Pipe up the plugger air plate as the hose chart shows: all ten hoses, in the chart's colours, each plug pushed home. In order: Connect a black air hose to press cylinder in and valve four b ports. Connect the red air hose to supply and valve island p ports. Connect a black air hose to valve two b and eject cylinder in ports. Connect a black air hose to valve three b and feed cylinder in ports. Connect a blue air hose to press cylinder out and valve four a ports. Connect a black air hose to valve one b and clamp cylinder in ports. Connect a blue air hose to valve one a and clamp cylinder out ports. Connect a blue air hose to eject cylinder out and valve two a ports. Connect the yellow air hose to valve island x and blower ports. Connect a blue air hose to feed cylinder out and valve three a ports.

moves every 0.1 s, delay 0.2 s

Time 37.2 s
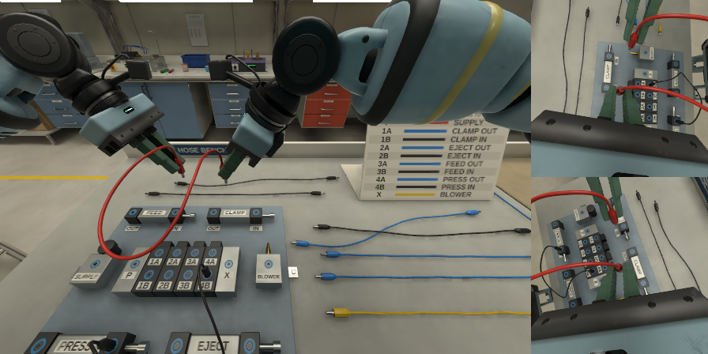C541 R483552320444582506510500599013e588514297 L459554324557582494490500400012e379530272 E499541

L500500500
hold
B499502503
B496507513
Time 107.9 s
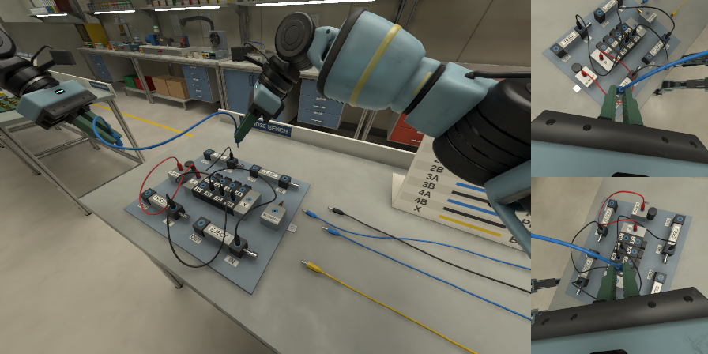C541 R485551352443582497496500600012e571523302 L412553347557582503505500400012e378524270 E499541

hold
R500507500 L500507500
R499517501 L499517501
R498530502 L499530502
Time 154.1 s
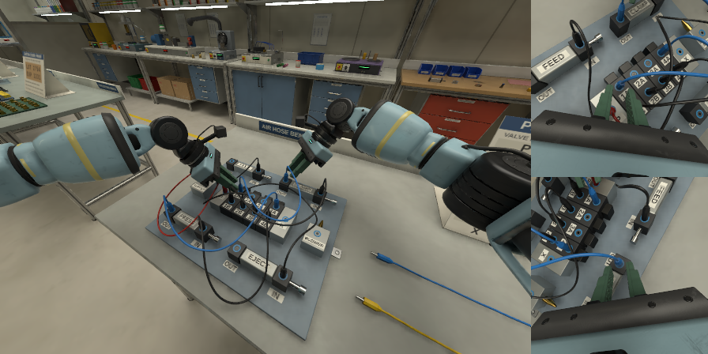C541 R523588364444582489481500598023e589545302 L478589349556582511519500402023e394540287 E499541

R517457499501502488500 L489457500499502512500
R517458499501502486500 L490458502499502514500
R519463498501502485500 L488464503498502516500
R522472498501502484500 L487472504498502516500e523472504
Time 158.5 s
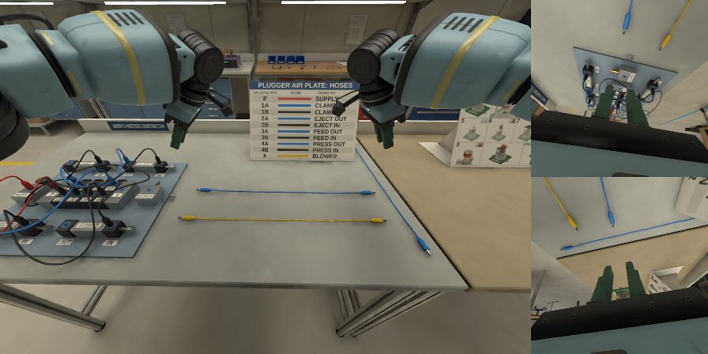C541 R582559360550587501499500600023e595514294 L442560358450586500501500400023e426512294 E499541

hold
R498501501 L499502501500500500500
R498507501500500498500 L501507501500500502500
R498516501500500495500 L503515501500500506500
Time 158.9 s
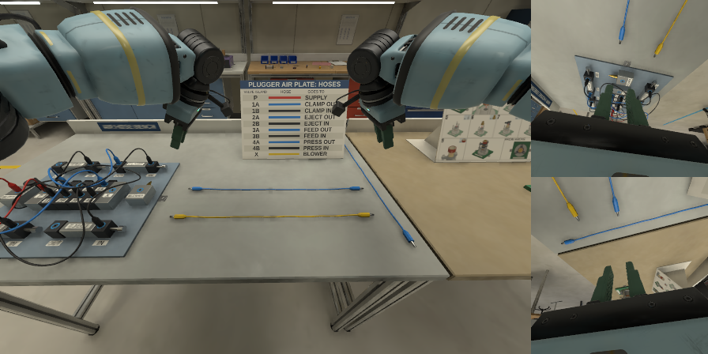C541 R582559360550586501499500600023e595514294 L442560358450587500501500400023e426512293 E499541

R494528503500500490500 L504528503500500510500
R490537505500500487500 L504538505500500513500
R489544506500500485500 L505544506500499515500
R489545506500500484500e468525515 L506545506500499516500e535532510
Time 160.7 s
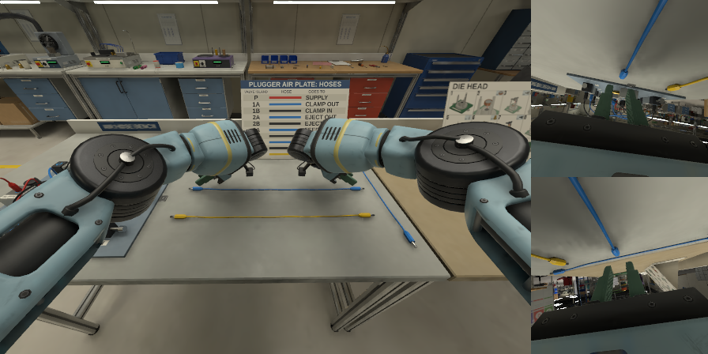C541 R573595364582557501498500600023e570537305 L447595362418558498502500400023e452540300 E499541

hold
R503504500 L498504500
R507508499 L495508500
R511513499 L492513499
R513515499 L490516498
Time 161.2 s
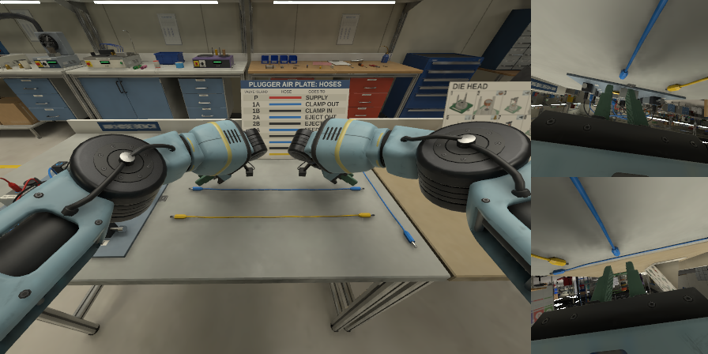C541 R574595364582557501498500600023e571537305 L446596362418558498502500400023e452540300 E499541

R510516499 L492516499
R505514500 L496514500
R501510500 L499510500
R500506500 L500507500
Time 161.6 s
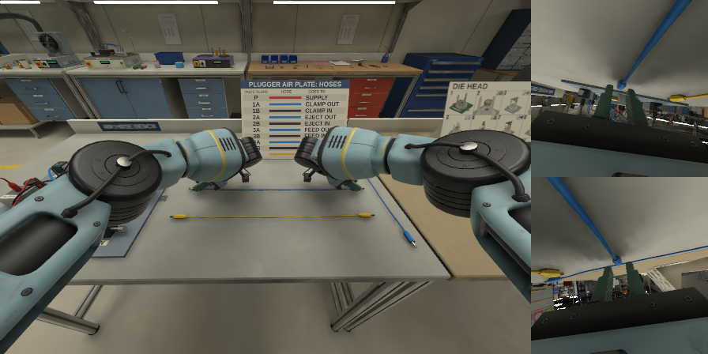C541 R578601363582557501498500600023e574540304 L443602361418558498502500400023e449543301 E499541

R500504500 L500505500500500500500
hold
hold
R500504500500500500477 L500505500499500499477
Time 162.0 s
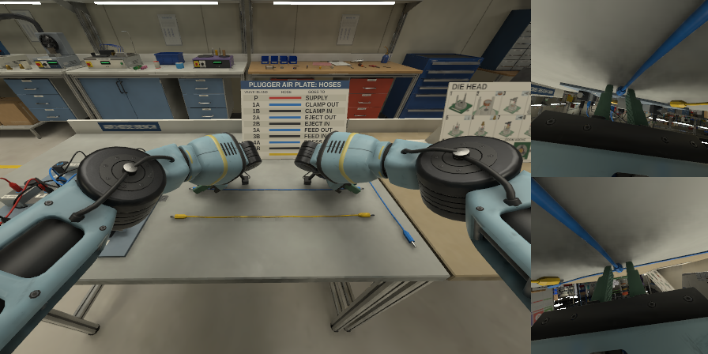C541 R579604364582557501498500600023e574542305 L442604362418557499502500400023e450545301 E499541

hold
hold
hold
hold
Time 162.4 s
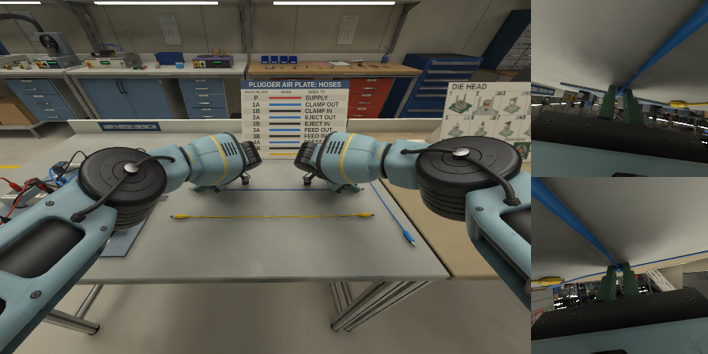C541 R579604363583556501499500600013e574542305 L443604362418557499502500400012e450545301 E499541

R500504502
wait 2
R500500502500500503500 L500501500499501498500
R499494502500500504500 L500495499499501496500
R498484501501501506500 L501485499498501493500
R496476498502501509500 L502476500498501491500
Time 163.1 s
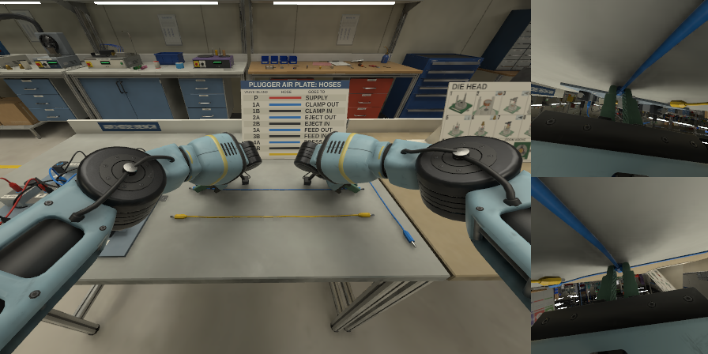C541 R579604363582558501499500600012e574542305 L442604361418558499501500400012e449544301 E499541

R491472495502502512500e515475495 L504472500498502489500e485471499
R485472493502503513500 L505472499497503487500
R478471491502503515500 L507471499497503485500
R473471488502503517500 L509471500497503483500
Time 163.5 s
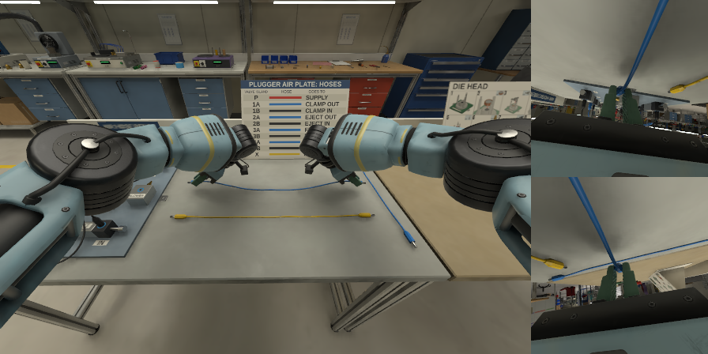C541 R576595362574568501501498600012e580533303 L443595361426568499499498400012e442535301 E499541

R471471487503503517500 L510471500496504483500
R470472487503503517500 L510471500496504483500
R470472487502503518500e511483492 L510471500497504483500
R470471487502503518500 L509470499497503482500
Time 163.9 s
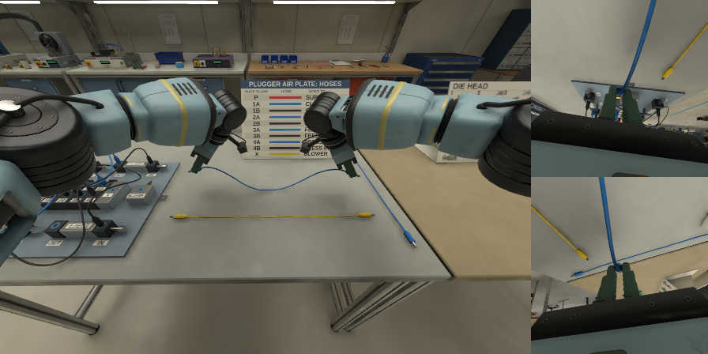C541 R566582357555583501506494600012e586525300 L447583361445583499492494400012e434525299 E499541

R470470486502503517500 L510470499496503482500
R470471486503503517500 L510470499496504483500e495488496
R468473487503503518500 L511473499496504483500
R466477485502503518500 L512476499497504483500
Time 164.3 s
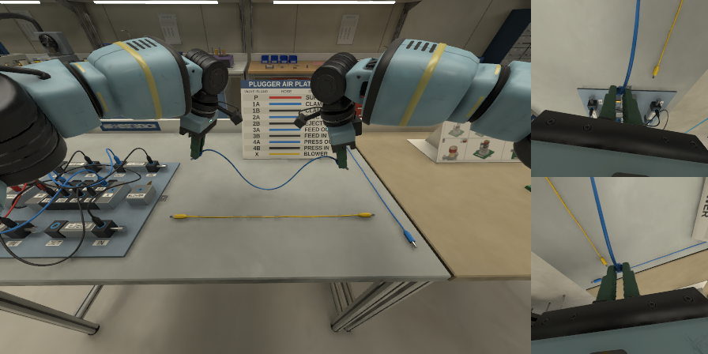C541 R552569351532595503512493599012e591518297 L451570361469595497485492401012e428519297 E499541

R462483484502503517500 L512484499496503483500
R458489482503503517500e505498497 L513489500496503482500
R456493481503503518500e505500498 L513493500496504482500
R456494480502503518500e504504500 L513494499497504483500
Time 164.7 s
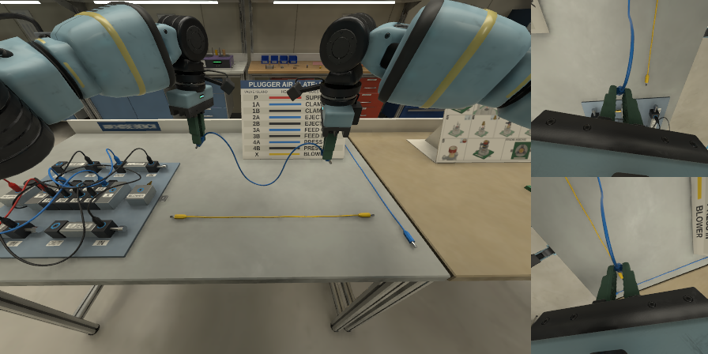C541 R537559345506600506518493598012e594516295 L456560361494600493478492403012e427517296 E499541

R455495480502503518500e502505501 L514494498497503483500
R454496480503503518500e502505501 L514495499496503483500
R454495480503503518500e500505502 L513495499496504483500
R455495480503502517500 L514494499497504483500
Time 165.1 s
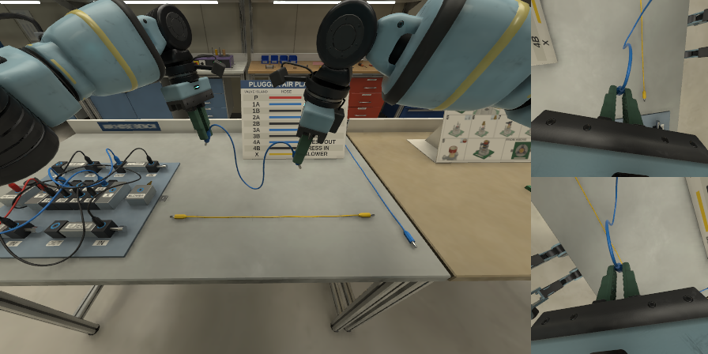C541 R518556336480597510525495597012e596516295 L462556360520597488471494405012e425519296 E499541

R458495481503502516500 L512494499497503483500
R462496483502502515500 L511495499497503485500
R471496488501502512500 L508496499497502489500
R482498492501501508500 L506497499498501493500
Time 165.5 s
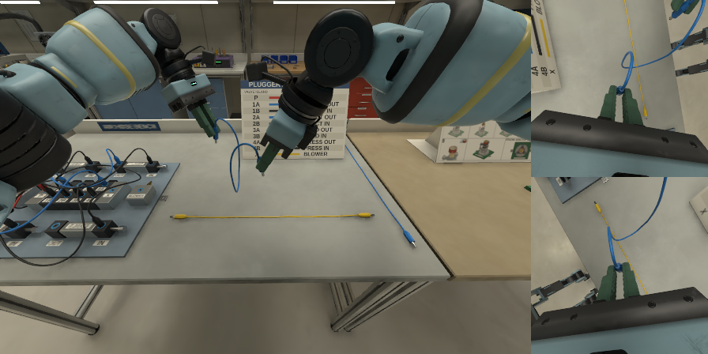C541 R498554327457589516529498596012e594519296 L468554360543588482464498407012e426524297 E499541

R491499496 L503498500499501496500
hold
L501500500500500500500
hold
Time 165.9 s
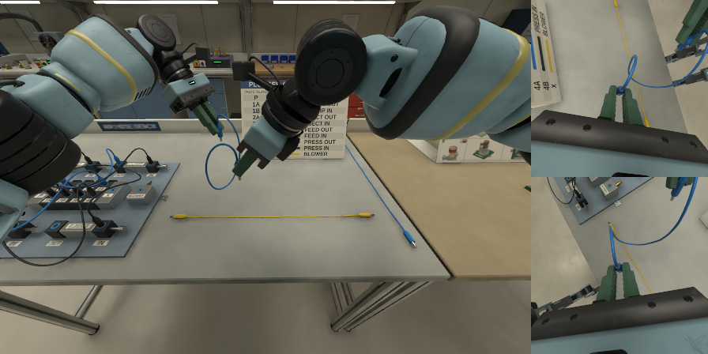C541 R489553323446582518531500595012e593521297 L471553360553582478462500407012e427526298 E499541

hold
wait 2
B499502499
B499505499
R499499499 B500509500
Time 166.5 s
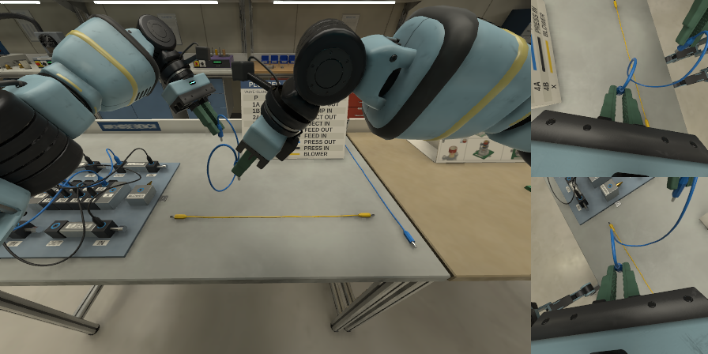C541 R489553323446582518531500595012e593521297 L471553360553582478462500407012e427526298 E499541

B500512500
B500514500
B500516500
B500519500
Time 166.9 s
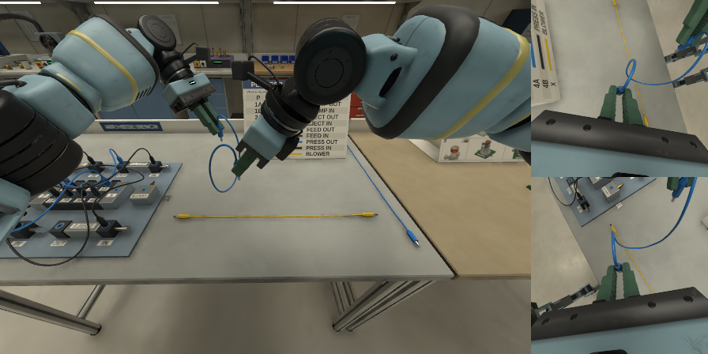C541 R489552323446582518531500595012e593521297 L471553360553582478462500407012e427525298 E499541

B500522500
B500524500
B500526500
B500528500
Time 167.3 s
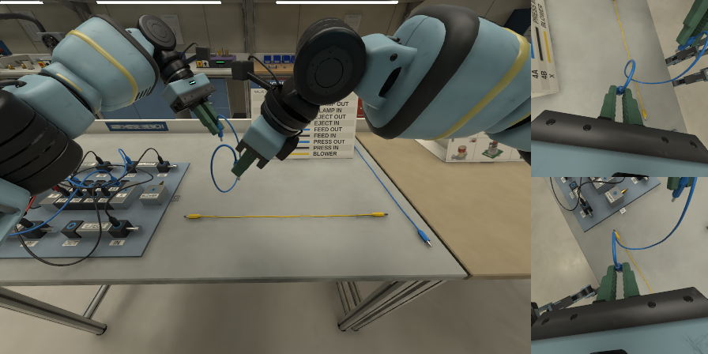C541 R489552323446582518531500595012e593521297 L471553360553582478462500407012e427525298 E499541

B500530500
B500532500
B500534500
B500535500
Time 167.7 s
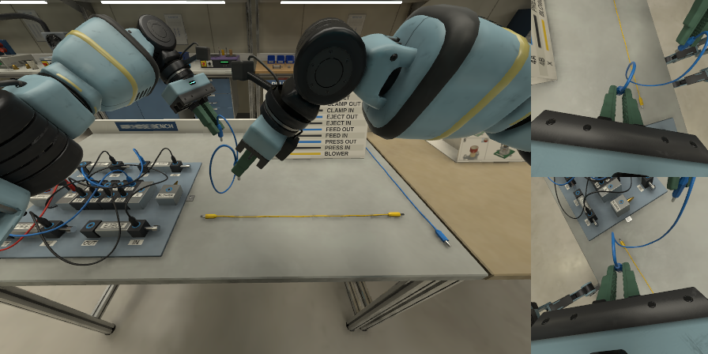C541 R489552323446582518531500595012e593521297 L471553360553582478462500407012e427525298 E499541

B499537500
B499538500
B500538500
B500538500
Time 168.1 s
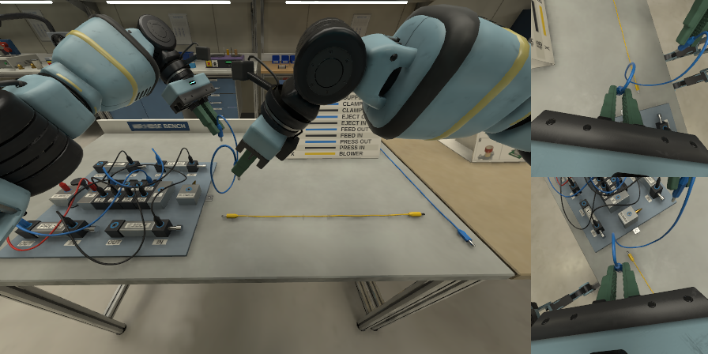C541 R489552323446582517531500595012e593521297 L471553360553582478462500407012e427525298 E499541

B500539500
B500540500
B500540500
L499500500 B500539500
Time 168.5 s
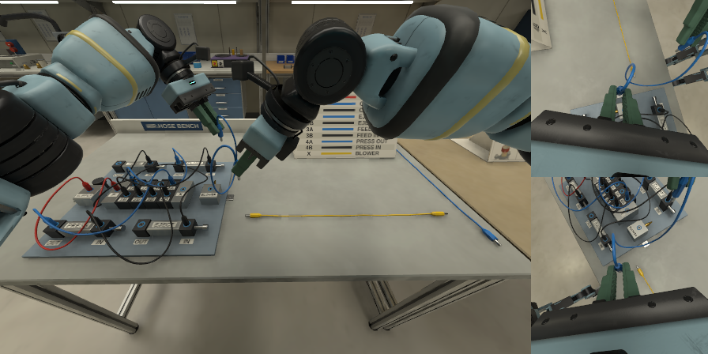C541 R489552323446582517531500595012e593521297 L471553360553582478462500407012e427525298 E499541

B500538500
B500538500
B499537500
B499536500
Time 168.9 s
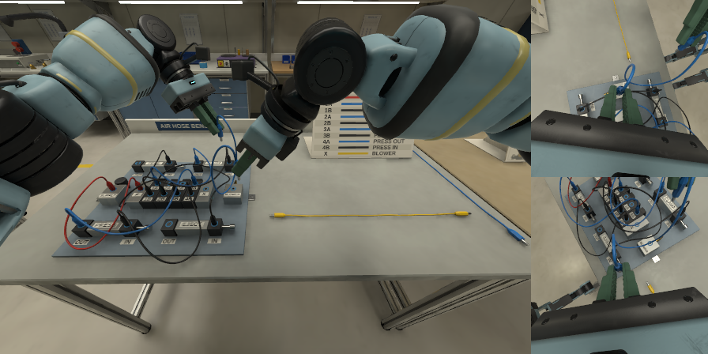C541 R489552323446582518531500595012e593521297 L471553360553582478462500407012e427525298 E499541

B500535500
B500534500
B500532500
B500530500
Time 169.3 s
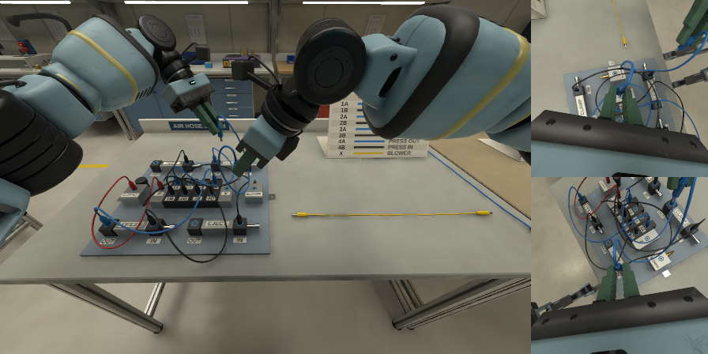C541 R489552323446582518531500595012e593521297 L471553360553582478462500407012e427526298 E499541

B500528500
B500526500
B500524500
B500521500
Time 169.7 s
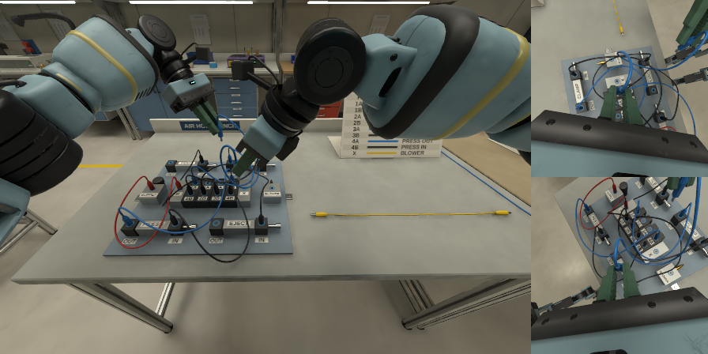C541 R489552323446582518531500595012e593521297 L471553360553582478462500407012e427526298 E499541

B500519500
B500516500
B500514500
B500511500
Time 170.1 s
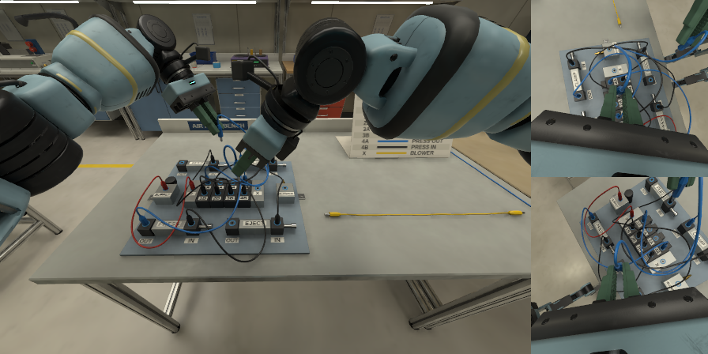C541 R489552323446582518531500595012e593521297 L471553360553582478462500407012e427526298 E499541

B500508500
B500505500
hold
hold
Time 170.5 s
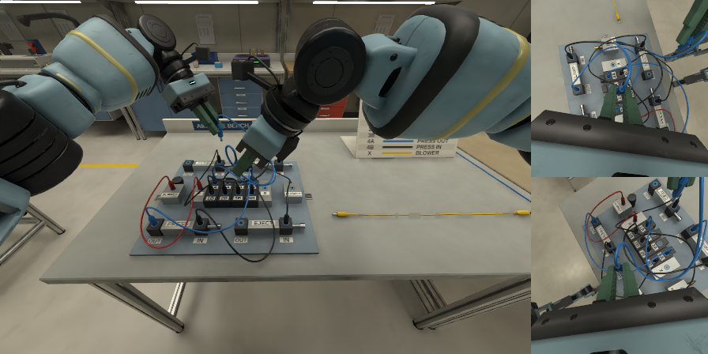C541 R489552323446582518531500595012e593521297 L471553360553582478462500407012e428526298 E499541

hold
R500507500 L500507500
R499517500 L499517500
R498530500 L498530500
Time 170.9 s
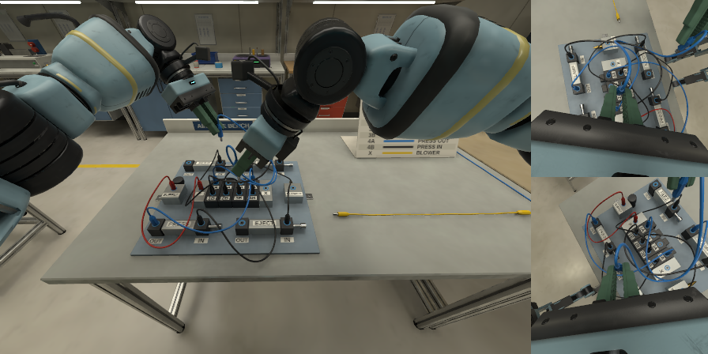C541 R489552323446582518531500595012e593521297 L471553360553582478462500407012e427526298 E499541

R498539501 L498538500
R499543501e504519503 L499543500
R499541500500501501500e503517503 L500541500
R500536500 L499536500e493516500
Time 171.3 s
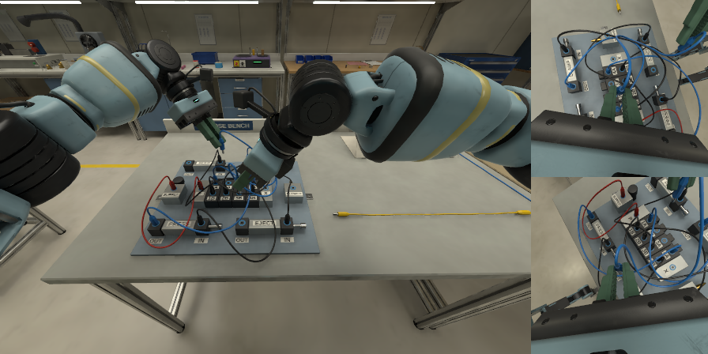C541 R489564323446582517531500595012e593527299 L471565360553582478462500407012e422532298 E499541

R500530500 L499530500
R500521500 L500522500
R500515500 L500515500
R500506500 L500506500
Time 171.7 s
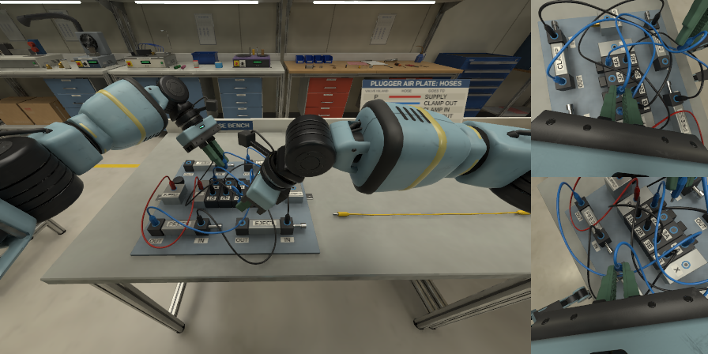C541 R488580323445582518532500595012e594534300 L470581359553582478462500408012e418540298 E499541

hold
R500500500
hold
hold
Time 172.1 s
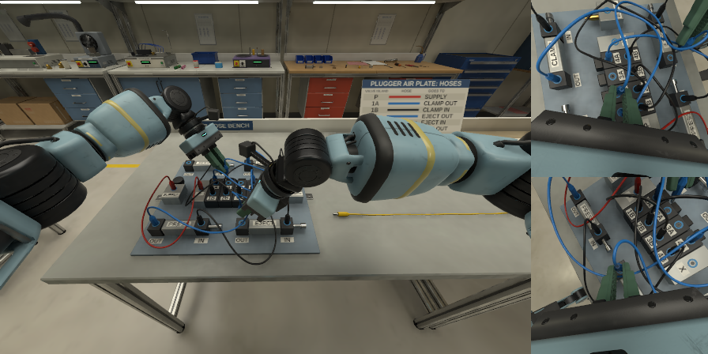C541 R488584323446582518532500595012e594536300 L470585359553582478462500408012e418543298 E499541

hold
L499500500
R499499501
L499500500
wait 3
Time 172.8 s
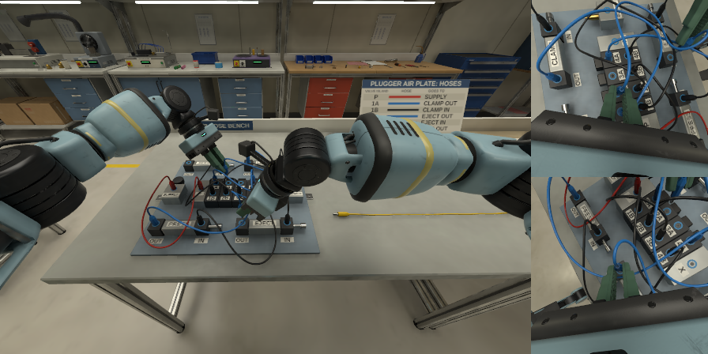C541 R488584323446582518532500595012e594536300 L470585359553582478462500408012e418542298 E499541

R499503499 L500503500
R499506499 L501507500
R499509499 L501511500
R500511498 L501513500
R500512499 L500513500
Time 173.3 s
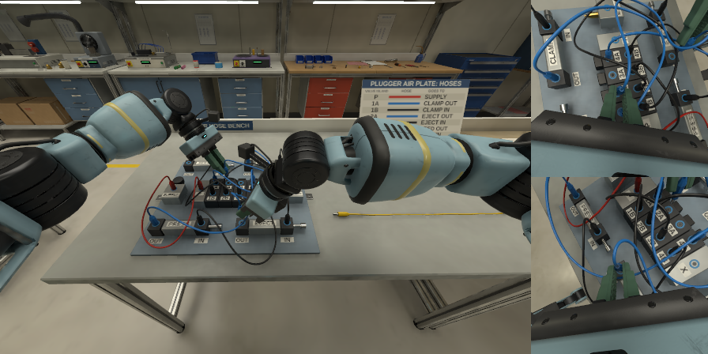C541 R488586323446582518532500595012e594537300 L470587359553582478462500408012e418543298 E499541

R500511500 L500512500
R500508500 L500509500
R500506500 L500507500
hold
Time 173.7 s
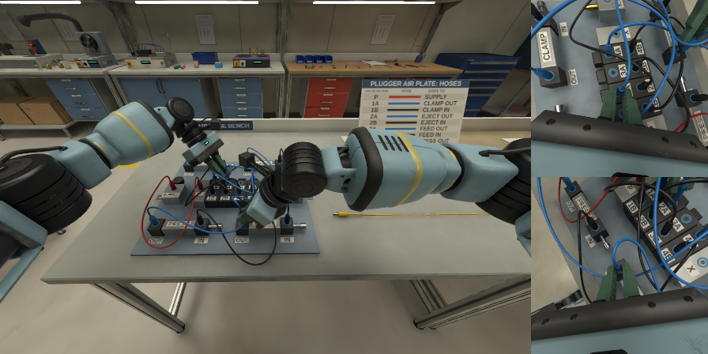C541 R488590322445582518531500595012e593540300 L470592359553582478462500408012e418546298 E499541

hold
hold
R500507500 L500507501
R500510500 L500510501
R500512500 L500514501
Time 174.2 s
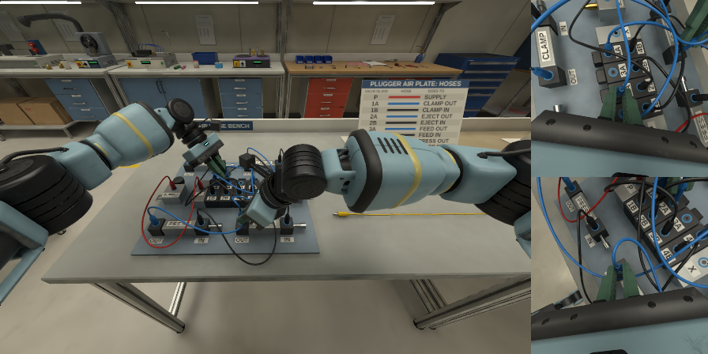C541 R487591323445581518531500595012e594540301 L470592359553582478462500408012e418547298 E499541

R500514500 L500515501
R500516501 L501517501
R500517501 L501518501
hold
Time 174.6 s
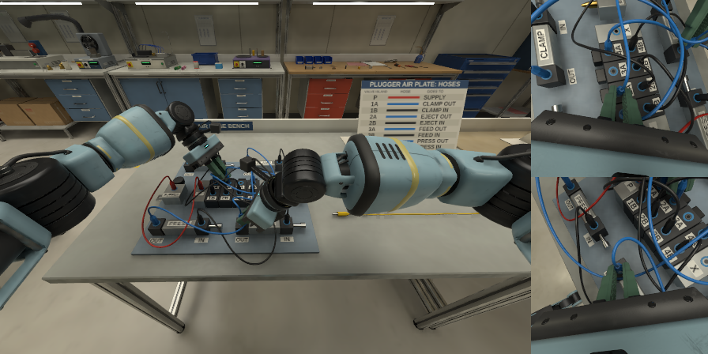C541 R487593323444581519532499595012e594542301 L470594360554581478462501408012e418548299 E499541

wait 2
R500509501 L500510501
R500506501 L500506501
R500502501 L500502500e497496499
R500498501 L500499500
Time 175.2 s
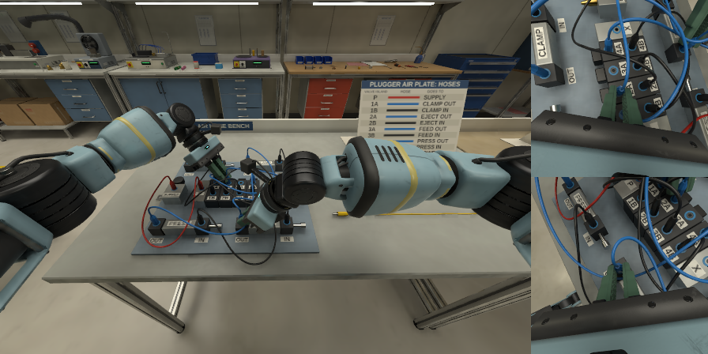C541 R487593323444581519531499595012e594543301 L470595360554581478462500408012e418548299 E499541

L500498500
hold
hold
R501498501501500500511 L500498500500500500511
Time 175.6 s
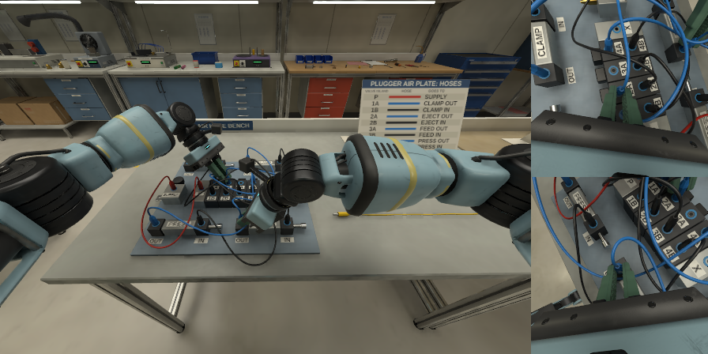C541 R487593322446582517531501595012e593542300 L470595359553582478462500408012e418547298 E499541

hold
L500501500
R500501499 L499502500500500499500
hold
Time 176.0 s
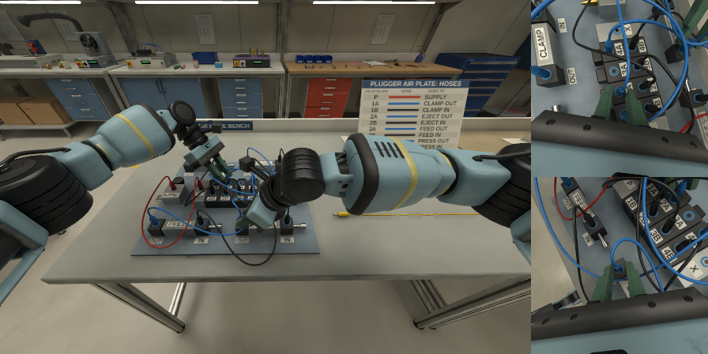C541 R488593323445582518531500595023e593542300 L470594359552582478462500408022e418547298 E499541

R500502500 L500502500
R500503500 L500503500
hold
R501499499 L498500501
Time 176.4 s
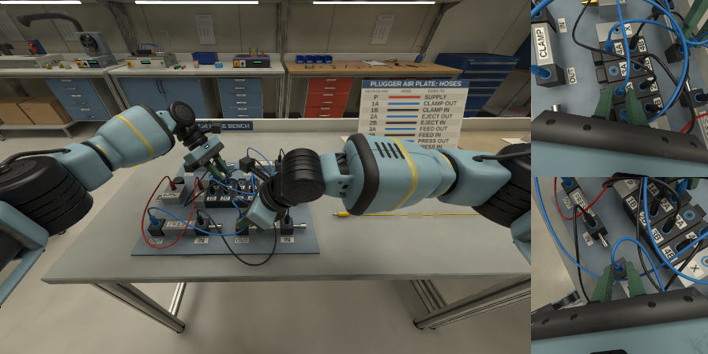C541 R488593322446582518531500595023e593542300 L470594359553582478462500408023e418547298 E499541

R504494498e505492498 L496495502
R509486498 L492487503
R514478496500500499500 L487478504500500501500
R518471495499499497500 L484470503501499503500
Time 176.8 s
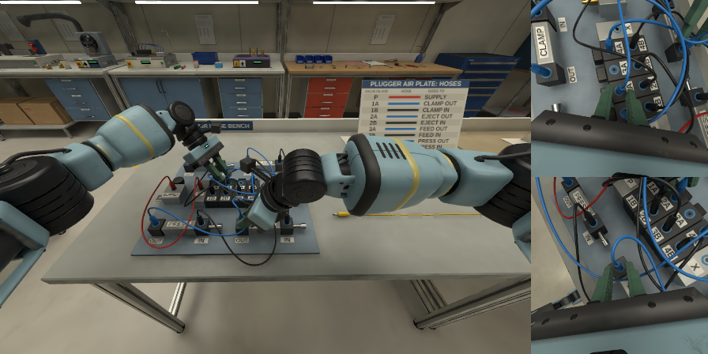C541 R488592322445582518531500595023e594541300 L470594360553582478462500408022e418547298 E499541

R521464497499498494500 L487463501502498506500
R523460498498497490500 L489460497502497510500
R524457500498496487500e500467493 L493457493502496512500e495467496
R526458501497496486500e497467493 L493459490502495514500e493466494
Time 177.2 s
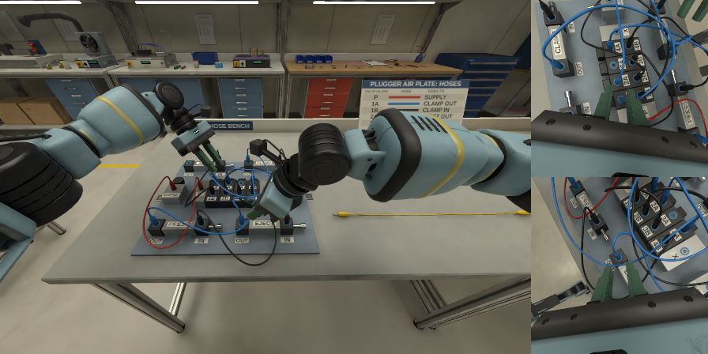C541 R496580321449584517530499595023e600533297 L464582361549585480464499407023e417540298 E499541

R529463501497496485500 L492464488503495515500e494469493
R535473503497495484500 L492474486503495515500
R543485505497495483500 L491486483503495516500
R549495506497495483500 L489496481503495517500
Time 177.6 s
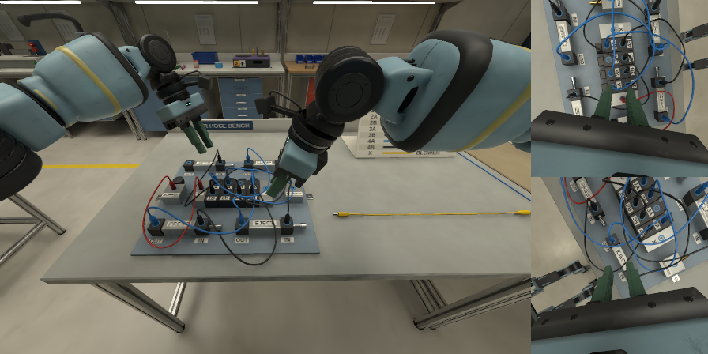C541 R508562321466593512524497597023e600520294 L460563357532594486471496404023e414526295 E499541

R552500506498495482500e511492491 L488500480503495517500
R555502506498495481500e512492490 L488502479503494517500
R555502506497496482500e512495491 L488502478503494517500
R555503506497496482500e510498493 L488502478503494518500
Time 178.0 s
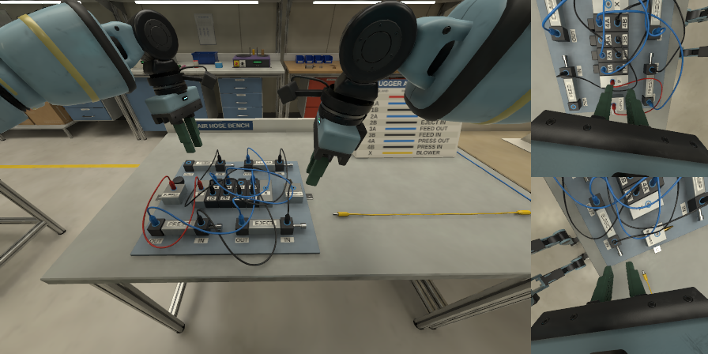C541 R528558323490599507516495599023e604515291 L456560349509599493480494402023e408519290 E499541

R555503506497495481500e511498492 L488502478503494518500
R555502506497495481500e511497491 L488502478503494517500
R555501507497495482500e510490488 L488501478503494517500
R553501507498495482500e509490488 L488501479502495517500
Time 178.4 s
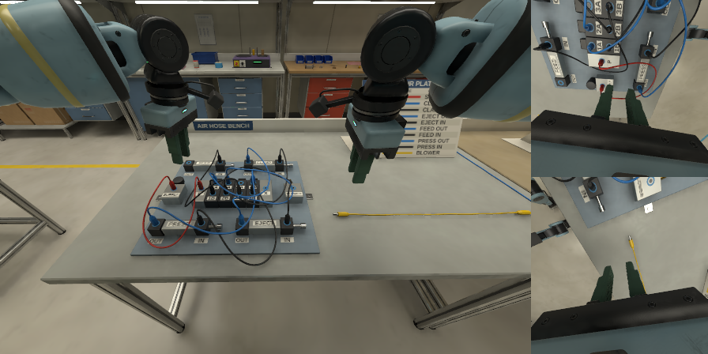C541 R552559326516599503508496600023e609514287 L451561340483598497490495401023e406513287 E499541

R551501507498496483500e509496491 L489500480502495516500e506486496
R542501505498497486500 L491500483502495514500e508483495
R530500504499498490500 L494500488502497510500e507486496
R517500502499498493500 L496500493501499505500e505492498
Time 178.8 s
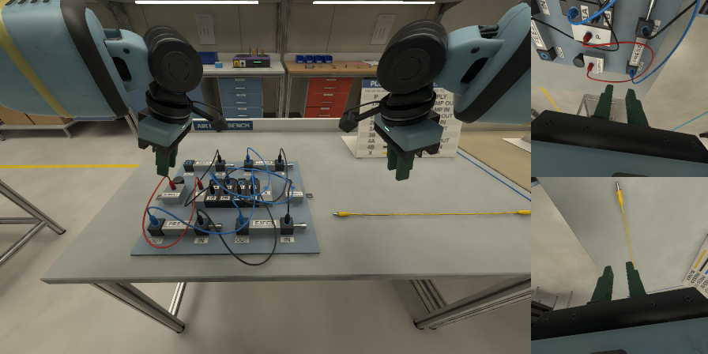C541 R575559329541591501500499600023e614511282 L446561330459591499499498400023e406508285 E499541

R507500501 L498500497500499502500
hold
hold
hold
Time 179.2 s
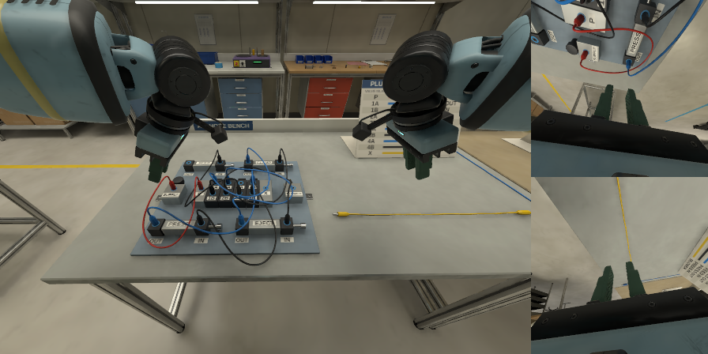C541 R583559330550587501497500600023e616512281 L444560327450587499503500400023e408504284 E499541

hold
B500498500
B500494500
B500491500
B501488500
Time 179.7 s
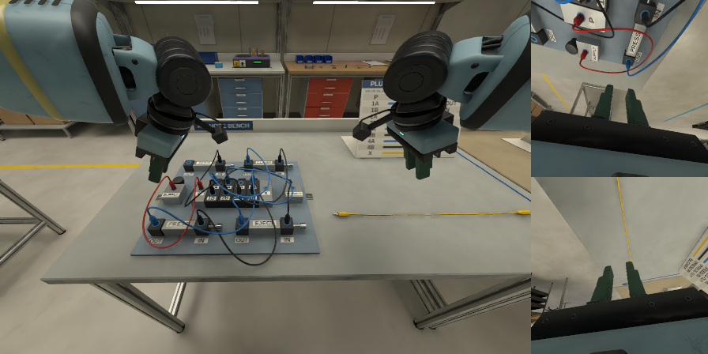C541 R583559330550587501497500600023e616512281 L444561327450587499503500400023e409504284 E499541

B501486500
B500483500
B500481500
B501478499
